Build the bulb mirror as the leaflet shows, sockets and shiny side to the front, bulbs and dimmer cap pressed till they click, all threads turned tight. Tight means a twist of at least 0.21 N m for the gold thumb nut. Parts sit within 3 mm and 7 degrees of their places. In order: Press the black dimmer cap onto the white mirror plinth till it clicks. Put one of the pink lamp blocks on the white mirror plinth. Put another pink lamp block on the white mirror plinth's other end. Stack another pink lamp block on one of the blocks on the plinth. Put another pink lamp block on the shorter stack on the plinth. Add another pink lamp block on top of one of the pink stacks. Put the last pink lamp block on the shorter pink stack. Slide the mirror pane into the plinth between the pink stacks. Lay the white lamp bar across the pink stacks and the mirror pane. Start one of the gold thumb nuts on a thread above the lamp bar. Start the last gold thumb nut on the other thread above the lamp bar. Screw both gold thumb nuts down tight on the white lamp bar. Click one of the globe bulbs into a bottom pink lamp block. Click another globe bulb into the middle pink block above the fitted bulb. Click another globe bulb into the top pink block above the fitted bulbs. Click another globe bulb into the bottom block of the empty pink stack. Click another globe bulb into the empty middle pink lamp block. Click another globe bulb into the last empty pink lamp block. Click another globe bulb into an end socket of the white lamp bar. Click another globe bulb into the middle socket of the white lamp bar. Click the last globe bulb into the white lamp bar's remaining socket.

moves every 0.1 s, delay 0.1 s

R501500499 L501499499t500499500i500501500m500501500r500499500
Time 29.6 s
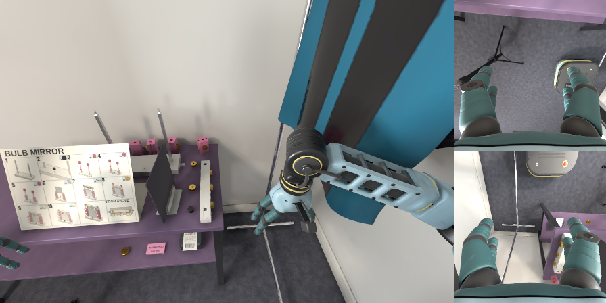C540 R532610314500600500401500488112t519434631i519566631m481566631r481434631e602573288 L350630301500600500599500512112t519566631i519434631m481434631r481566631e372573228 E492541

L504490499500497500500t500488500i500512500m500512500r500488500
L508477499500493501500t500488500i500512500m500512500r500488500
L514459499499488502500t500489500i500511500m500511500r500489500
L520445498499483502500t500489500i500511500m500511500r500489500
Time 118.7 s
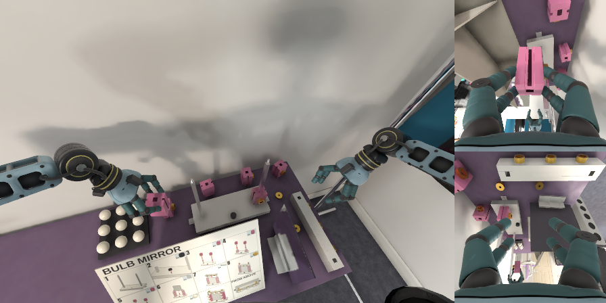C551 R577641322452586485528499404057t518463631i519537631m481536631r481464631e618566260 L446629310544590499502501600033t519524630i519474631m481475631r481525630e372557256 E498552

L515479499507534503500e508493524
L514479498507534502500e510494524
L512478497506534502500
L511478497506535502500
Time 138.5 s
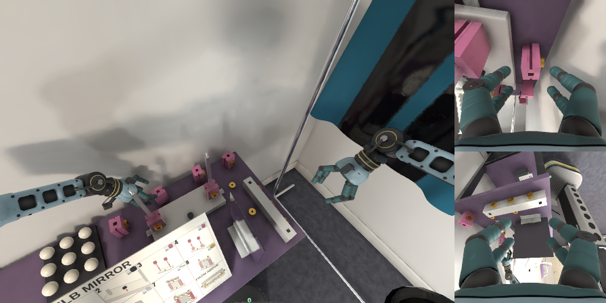C551 R577641322452586485528499404057t518463631i519537631m481536631r481464631e619566260 L420672338539587531438500579059t519538631i519462631m481462631r481538631e381572267 E498552

hold
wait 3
L501499499
hold
hold
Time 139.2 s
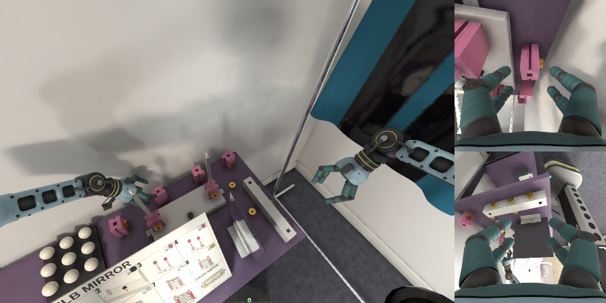C551 R577641322452586485528499404057t518463631i519537631m481536631r481464631e619566260 L420672338539587531437500578059t519538631i519462631m481462631r481538631e381572267 E498552

L501499499
hold
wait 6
L504508503
L508516506
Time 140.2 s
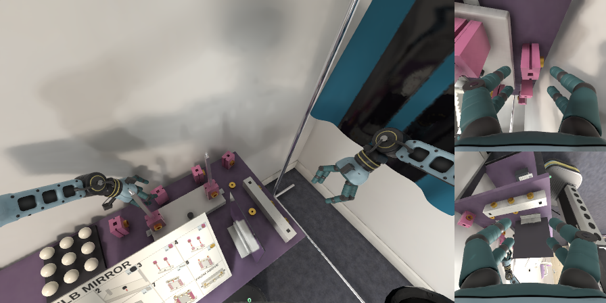C551 R577641322452586485528499404057t518463631i519537631m481536631r481464631e619566260 L420672338539587531437500578059t519538631i519462631m481462631r481538631e381572267 E498552

L511523508
L511524508
L510522508500500500500
L509519507
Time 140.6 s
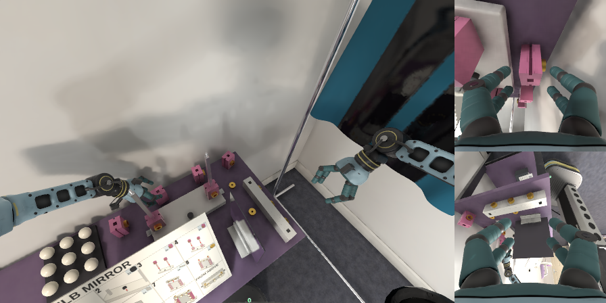C551 R577641322452586485528499404057t518463631i519537631m481536631r481464631e619566260 L423679340539587531438500578059t519538631i519462631m481462631r481538631e385578271 E498552

L505513504
hold
L500501499
hold
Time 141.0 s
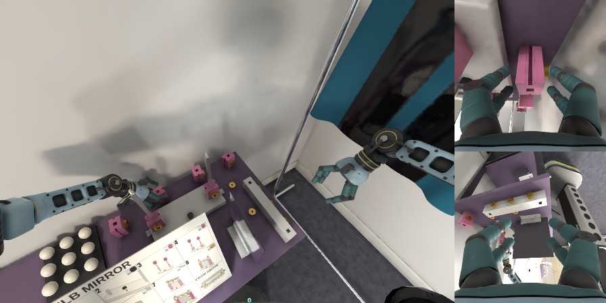C551 R577641322452586485528499404057t518463631i519537631m481536631r481464631e618566260 L426684342539587531438500578059t519538631i519462631m481462631r481538631e390582273 E498552

hold
Lt500495500i500505500m500505500r500495500
hold
Lt500495500i500505500m500505500r500495500
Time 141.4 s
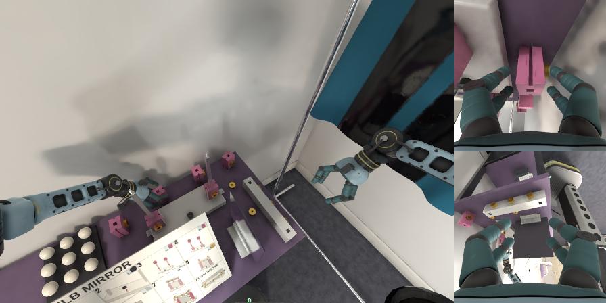C551 R577641322452586485528499404057t518463631i519537631m481536631r481464631e619566260 L426684342539587531438500578058t519537631i519463631m481463631r481537631e390582273 E498552

Lt500495500i500505500m500505500r500495500
Lt500495500i500505500m500505500r500495500
Lt500495500i500505500m500505500r500495500
Lt500495500i500505500m500505500r500495500
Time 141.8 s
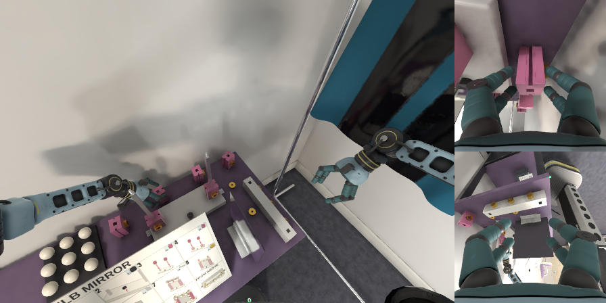C551 R577641322452586485528499404057t518463631i519537631m481536631r481464631e618566260 L426684342539587531438500578045t519530631i519469631m481469631r481531631e390582273 E498552

Lt500495500i500505500m500505500r500495500
Lt500495500i500505500m500505500r500495500
Lt500500499i500501500m500501500r500498500
Lt500492498i500513497m500513497r500488497
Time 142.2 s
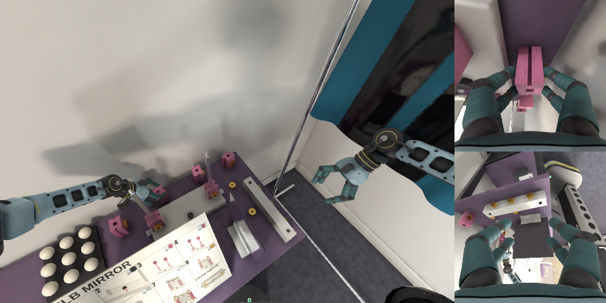C551 R577641322452586485528499404057t518463631i519537631m481536631r481464631e618566260 L426684342539587531438500578037t519526631i519473632m481473631r481526631e389582273 E498552

Lt500484494i500525491m500525491r500476491
Lt500477492i500534486m500533486r500467486
Li500533486r500468486
Lt500479492
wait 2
L500484500
L500469499
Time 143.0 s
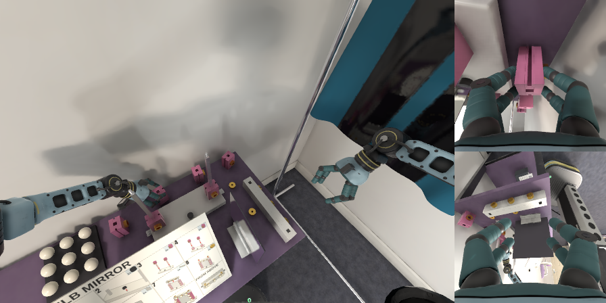C551 R577641322452586485528499404057t518463631i519537631m481536631r481464631e619566260 L426684342539587531438500578033t519524630i519474631m481475631r481524631e390582273 E498552

L499453499
L497448496500501500500
L488451488500503501500
L478458478500505503500
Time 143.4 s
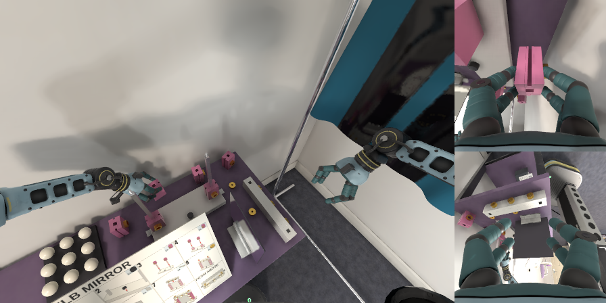C551 R577641322452586485528499404057t518463631i519537631m481536631r481464631e619566260 L425669342539587531438500578033t519524630i519474631m481475631r481524631e383573271 E498552

L468467470500507504500
L463473465500508504500
L461476464500509504500
L462474464501510505500
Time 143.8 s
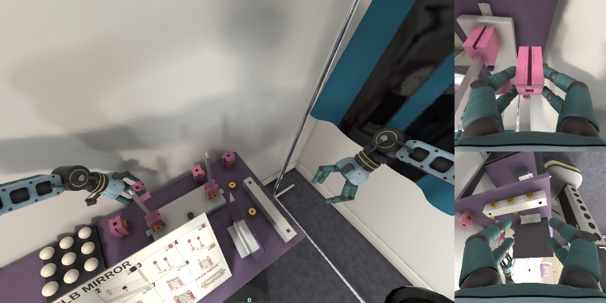C551 R577641322452586485528499404057t518463631i519537631m481536631r481464631e619566260 L414658332537588529444496583033t519524630i519474631m481475631r481524631e375563261 E498552

L471462471502515508500
L481448479503521511500
L493436488503527514500
L499429494503530516500
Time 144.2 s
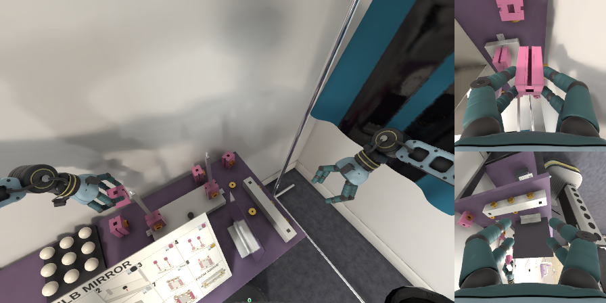C551 R577641322452586485528499404057t518463631i519537631m481536631r481464631e619566260 L405644323533591525461489591033t519524630i519474631m481475631r481524631e370556247 E498552

L503426497503532517500
L504426497502533516500
L504426497501533515500
L505425497500534514500
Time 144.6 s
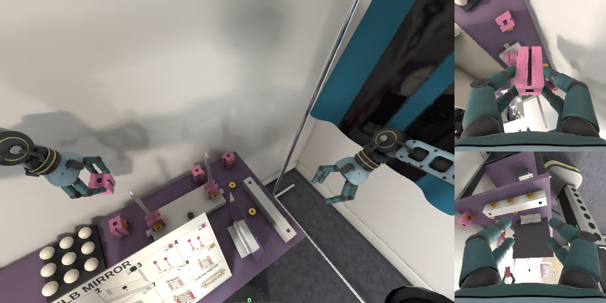C551 R577641322452586485528499404057t518463631i519537631m481536631r481464631e619566260 L405619322522596518500482598033t519524630i519474631m481475631r481524631e369552241 E498552

L505425498500534514500t500480493i500533485
L506426498499534513500
Re500501500 L507431496498534513500e504488526
L510436494496535512500
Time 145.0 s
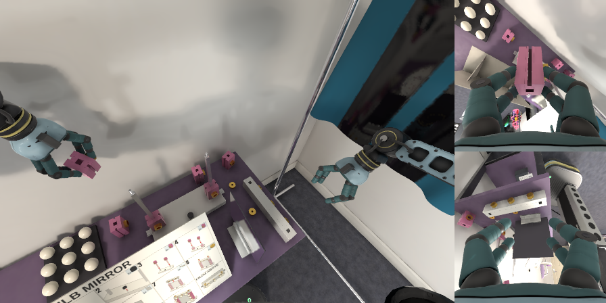C551 R577641322452586485528499404057t518463631i519537631m481536631r481464631e619566260 L407594322512599511541485590033t519524630i519474631m481475631r481524631e369550245 E498552

L513443492495535512500
L517451490495535511500
L522460488494535510500
L526468486493535509500
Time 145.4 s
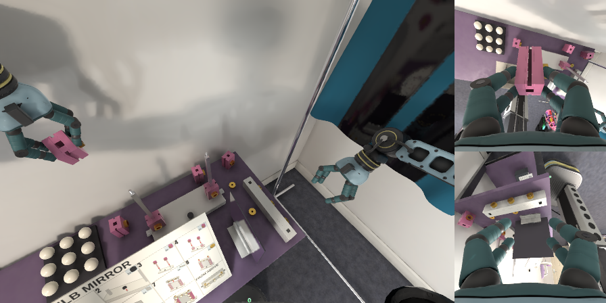C551 R577641322452586485528499404057t518463631i519537631m481536631r481464631e619566260 L410577319502600505571495570033t519524630i519474631m481475631r481524631e371545254 E498552

L530478483492534509500
L533486482491534508500e513486527
L535495480490534508500e514483525
L535502480489534507500e515483524
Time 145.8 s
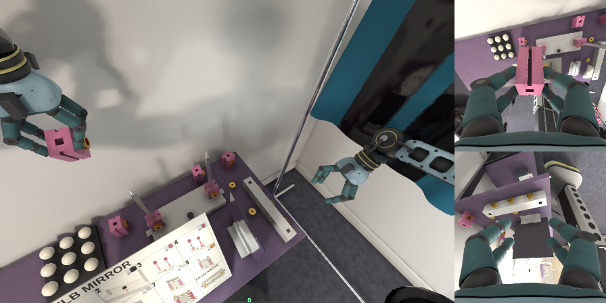C551 R577641322452586485528499404057t518463631i519537631m481536631r481464631e619566260 L421568313490599497595510531033t519524630i519474631m481475631r481524631e375540263 E498552

L532508481488534506500e515486523
L529513484488533505500e516484521
L524519486487533504500e516483518
L521524488486533504500e517479516
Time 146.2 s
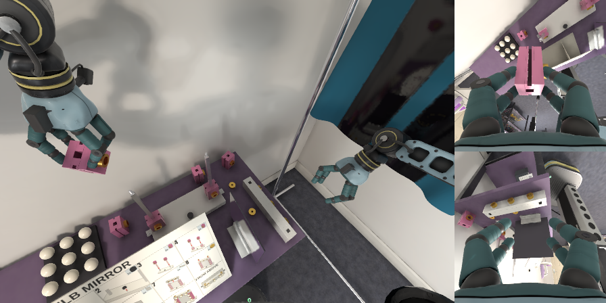C551 R577641322452586485528499404057t518463631i519537631m481536631r481464631e618566260 L432571307479597490597520489033t519524630i519474631m481475631r481524631e380535271 E498552

L516530490485532503500e518480515
L513534492484532502500e519481515
L509538493484531502500e518492518
L507540495483531501500e516503521
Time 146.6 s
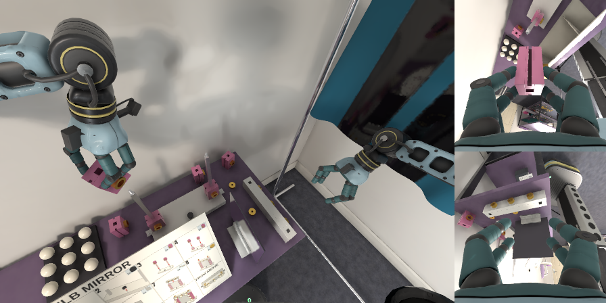C551 R577641322452586485528499404057t518463631i519537631m481536631r481464631e618566260 L437582304469593482584518449033t519524630i519474631m481475631r481524631e386528276 E498552

L505540496483529501500e516511523
L505538496484526500500
L504530496487521500500
L503522497490516499500
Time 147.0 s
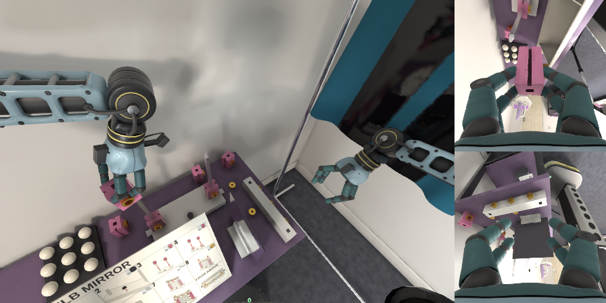C551 R577641322452586485528499404057t518463631i519537631m481536631r481464631e618566260 L439595302460588476561506421033t519524630i519474631m481475631r481524631e393530284 E498552

L501513497
L500506498498504499500
hold
hold
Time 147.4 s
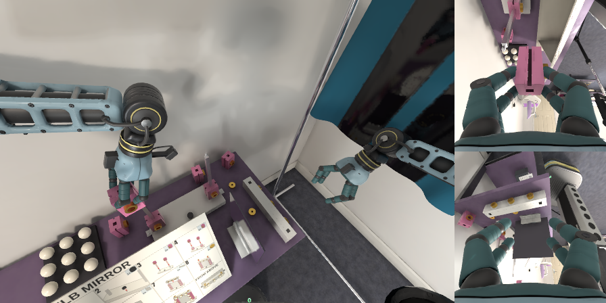C551 R577641322452586485528499404057t518463631i519537631m481536631r481464631e618566260 L440600302457587474552500415033t519524630i519474631m481475631r481524631e395533287 E498552

hold
Lt500481494m500533485
L499499499
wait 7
L492500508
L486501517500501501500
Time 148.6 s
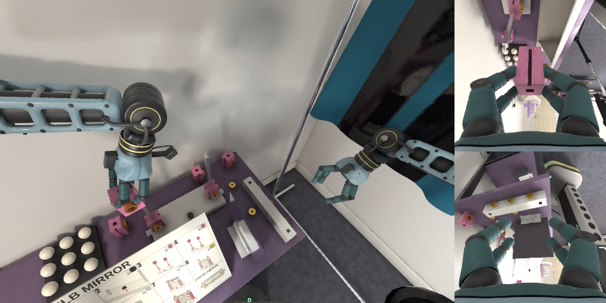C551 R577641322452586485528499404057t518463631i519537631m481536631r481464631e618566260 L440600302458587474552500415033t519524630i519474631m481475631r481525631e395533287 E498552

L480502526
L479503528
L482507524500501501500
L487512517
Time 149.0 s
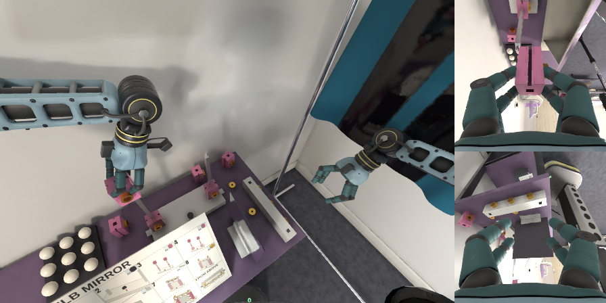C551 R577641322452586485528499404057t518463631i519537631m481536631r481464631e618566260 L435601310457586474551500414033t519524630i519474631m481475631r481525631e394534287 E498552

L493514509
L497515503
L499514500
L499514499
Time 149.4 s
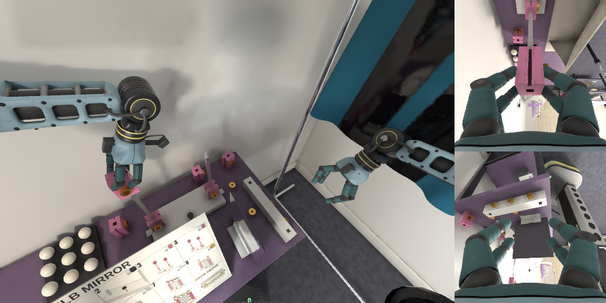C551 R577641322452586485528499404057t518463631i519537631m481536631r481464631e618566260 L432605315456586474551500414033t519524630i519474631m481475631r481525631e395536288 E498552

L499514499
L499513498e503502503
L499509498
hold
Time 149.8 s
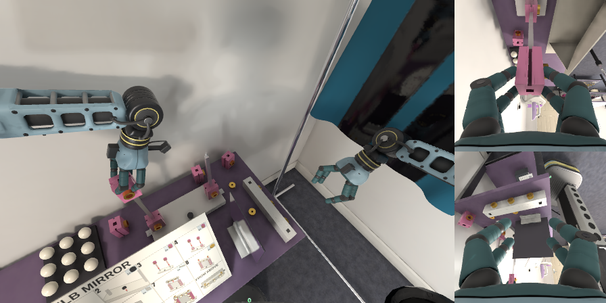C551 R577641322452586485528499404057t518463631i519537631m481536631r481464631e618566260 L432610315456586474551500414033t519524630i519475631m481475631r481525631e395538289 E498552

L499501499
hold
hold
L499510499
L499522499
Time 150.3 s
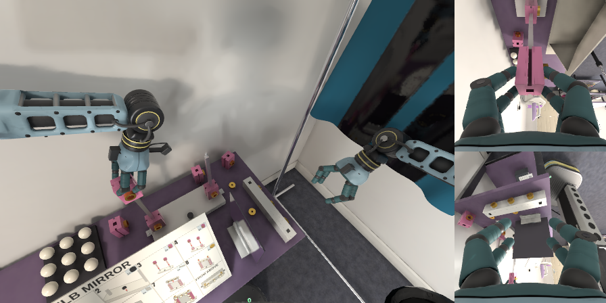C551 R577641322452586485528499404057t518463631i519537631m481536631r481464631e618566260 L432612315456586475551501414033t519524630i519475631m481475631r481525631e396538289 E498552

L499534499
L499541498
L499547498
L499551498
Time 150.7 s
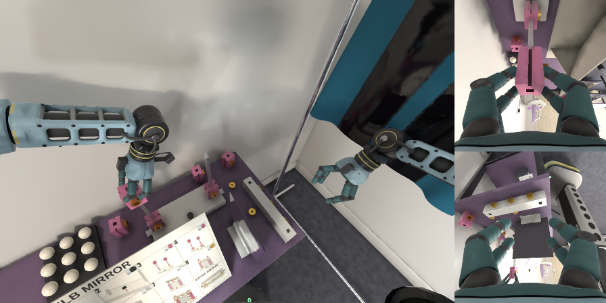C551 R577641322452586485528499404057t518463631i519537631m481536631r481464631e618566260 L432624315456586474551500414033t519524630i519475631m481475631r481525631e397543291 E498552

L498552499
L498552498
L498551498
L498549498
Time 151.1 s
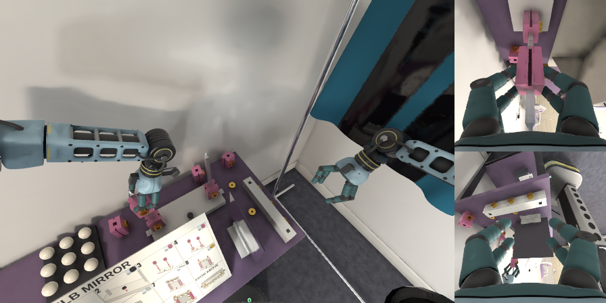C551 R577641322452586485528499404057t518463631i519537631m481536631r481464631e618566260 L431642315456586474551500414033t519524630i519475631m481475631r481525631e401552294 E498552

L498541498
L498531498
L498522498
L498516498
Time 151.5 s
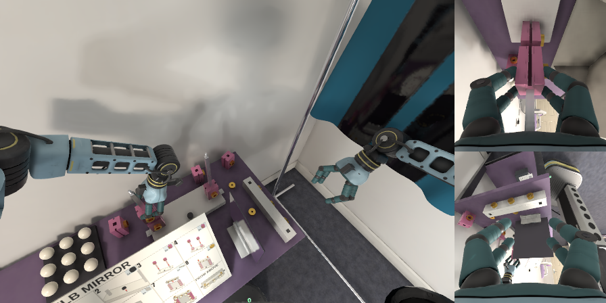C551 R577641322452586485528499404057t518463631i519537631m481536631r481464631e618566260 L431655314456586474551500414033t519524630i519475631m481475631r481525631e405560295 E498552

hold
hold
L498501499
hold
hold
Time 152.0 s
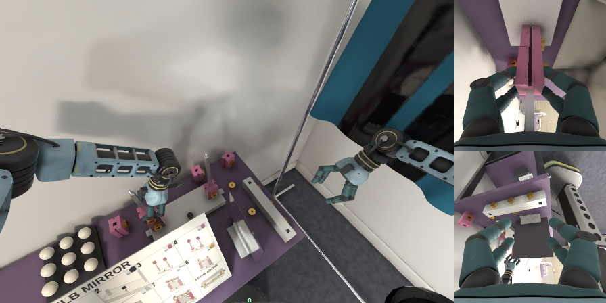C551 R577641322452586485528499404057t518463631i519537631m481536631r481464631e618566260 L431658315456586475551501414033t519524630i519475631m481475631r481525631e406562295 E498552

R499499499 Lt500485496i500525490m500525490r500476491
Lt500495499i500509498m500509498r500492498
Lt500501500i500499500m500499500r500501500
Lt500503500i500497500m500497500r500503500
L498501498t500505500i500495500m500495500r500505500
Lt500511500i500489500m500489500r500511500
Lt500512500i500491500m500491500r500509500
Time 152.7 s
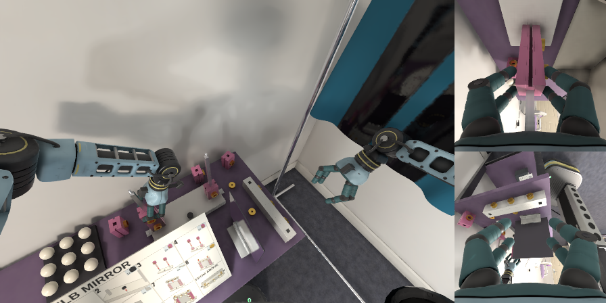C551 R577641322452586485528499404057t518463631i519537631m481536631r481464631e618566260 L431659314456586474551501414042t519529630i519470631m481471631r481529631e406563295 E498552

Lt500508500i500495500m500494500r500506500
Lt500502500m500498500
Lt500499500
hold
hold
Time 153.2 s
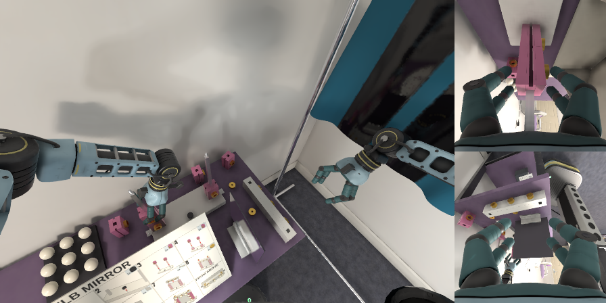C551 R577641322452586485528499404057t518463631i519537631m481536631r481464631e618566260 L431659314456586475551501414057t519537631i519464631m481463631r481536631e406563295 E498552

Lt500495500i500505500m500505500r500495500
L499500500500498500500
Lt500495500i500505500m500505500r500495500
Lt500495500i500505500m500505500r500495500
Lt500495500i500505500m500505500r500495500
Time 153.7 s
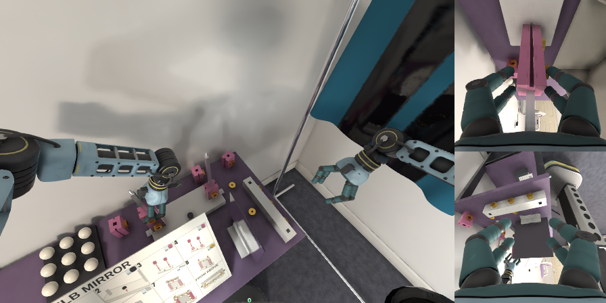C551 R577641322452586485528499404057t518463631i519537631m481536631r481464631e618566260 L431659315456586474552501415048t519532631i519468631m481468631r481532631e406563295 E498552

Lt500496500i500505500m500505500r500495500
Lt500496500i500505500m500505500r500495500
Lt500501500i500505500m500505500r500495500
Li500505500m500501500r500495500
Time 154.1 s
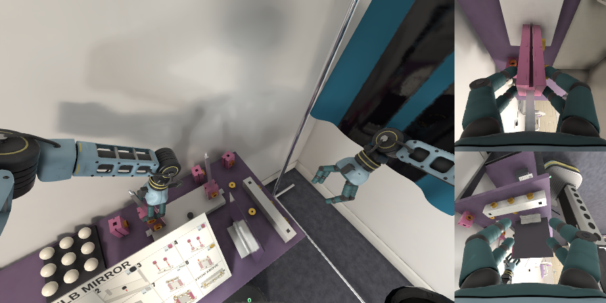C551 R577641322452586485528499404057t518463631i519537631m481536631r481464631e618566260 L431659315456586474552501415038t519528631i519474631m481473631r481527631e406563295 E498552

Lt500498500i500503499m500503499r500497499
Lt500493499i500508498m500509498r500491498
Lt500495499i500506498m500508498r500493498
Lt500501500i500499499m500500499r500500499
Lt500507500i500491500m500492500r500508500
Lt500509500i500488500m500490500r500511500
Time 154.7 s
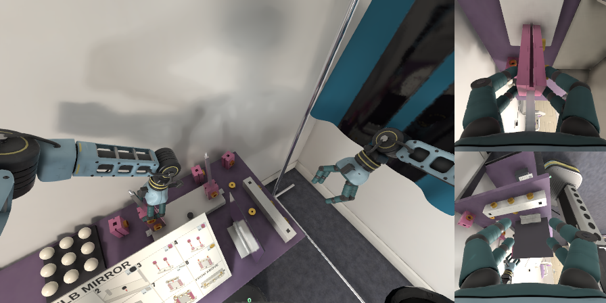C551 R577641322452586485528499404057t518463631i519537631m481536631r481464631e618566260 L431659315456586474552501415036t519528631i519475631m481474631r481526631e406563295 E498552

Lt500508500m500491500r500510500
Lt500504500r500506500
Lr500502500
hold
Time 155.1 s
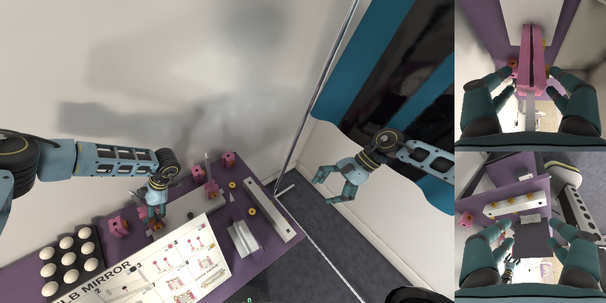C551 R577641322452586485528499404057t518463631i519537631m481536631r481464631e618566260 L431659315456586474552501415057t519537631i519464631m481464631r481537631e406563295 E498552

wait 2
Lt500495500i500505500m500505500r500495500
hold
Lt500495500i500505500m500505500r500495500
Lt500495500i500505500m500505500r500495500
Lt500495500i500505500m500505500r500495500
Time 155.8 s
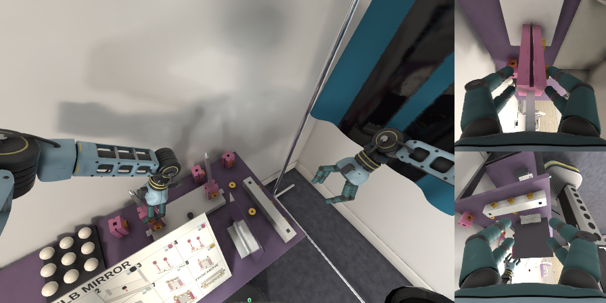C551 R577641322452586485528499404057t518463631i519537631m481536631r481464631e618566260 L431659315456586474552501415049t519533631i519467631m481467631r481533631e406563295 E498552

Lt500496500i500505500m500505500r500495500
Lt499500500i500505500m500505500r500495500
Lt500501500i500505500m500505500r500495500
Li500505500m500499500r500495500
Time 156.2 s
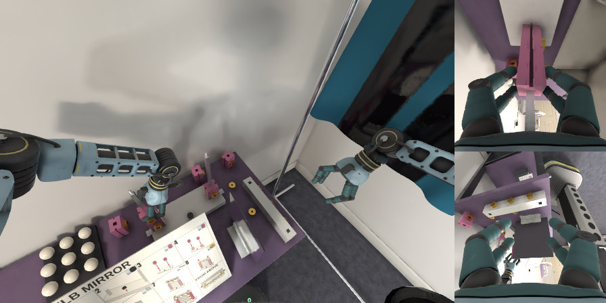C551 R577641322452586485528499404057t518463631i519537631m481536631r481464631e618566260 L431659315456586474552501415040t519529631i519473631m481472631r481527631e406563295 E498552

Li500505500m500499500r500500499
Lt500498500i500503499m500504499r500496499
Lt500494499i500509498m500511498r500490498
Lt500490498i500514496m500516496r500484496
Lt500490498i500515496m500515496r500484496
hold
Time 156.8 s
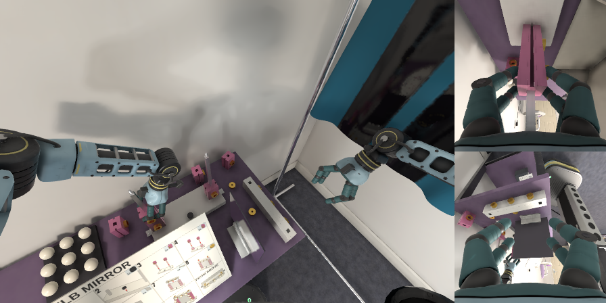C551 R577641322452586485528499404057t518463631i519537631m481536631r481464631e618566260 L431659315456586474552501415036t519528631i519476631m481474631r481526631e406563295 E498552

hold
Lm500515496
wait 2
Lt500496499i500507498m500508498r500492498
Lt500499500i500499500m500499500r500499500
Lt500502500i500498500m500498500r500502500
Lt500504500i500496500m500496500r500504500
Lt500510500i500488500m500491500r500511500
Li500488500m500491500
Lt500504500i500492500r500507500
Lm500497500
